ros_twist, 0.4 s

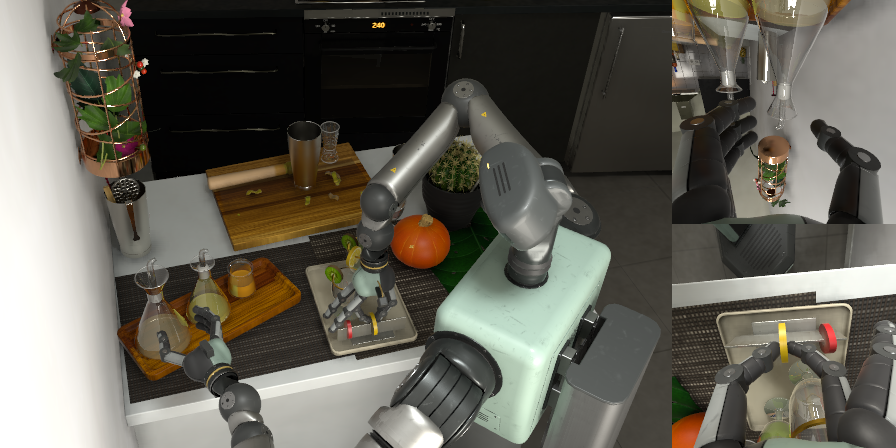R 402 -127 67, -7 6 -100, 65 76 0, 3, tips 0 -12 145, 23 97 134, 0 10 147, -23 98 133. L 648 203 170, 94 -35 -5, 35 94 0, 63, tips 0 41 145, 23 -40 146, 0 -39 146, -23 -39 146. Base. Camera -203 923 1403, 42 -62 -66, -82 -57 2

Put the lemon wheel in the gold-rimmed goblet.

right_twist: {linear: {x: 0.003, y: 0.014, z: 0.089}, angular: {x: 0.00, y: 0.00, z: -0.04}}
right_gripper: {position: 0.000}
right_thumb: {thumb_x: 0.000, thumb_y: 0.002, thumb_z: -0.001}
right_index: {index_x: 0.000, index_y: -0.016, index_z: 0.011}
right_middle: {middle_x: 0.000, middle_y: 0.000, middle_z: 0.000}
right_ring: {ring_x: 0.000, ring_y: -0.017, ring_z: 0.013}
left_twist: {linear: {x: 0.000, y: 0.000, z: 0.000}, angular: {x: 0.00, y: 0.00, z: 0.00}}
left_gripper: {position: 0.063}
left_thumb: {thumb_x: 0.000, thumb_y: 0.000, thumb_z: 0.000}
left_index: {index_x: 0.000, index_y: 0.000, index_z: 0.000}
left_middle: {middle_x: 0.000, middle_y: 0.000, middle_z: 0.000}
left_ring: {ring_x: 0.000, ring_y: 0.000, ring_z: 0.000}
cmd_vel: {linear: {x: 0.000, y: 0.000}, angular: {z: 0.000}}
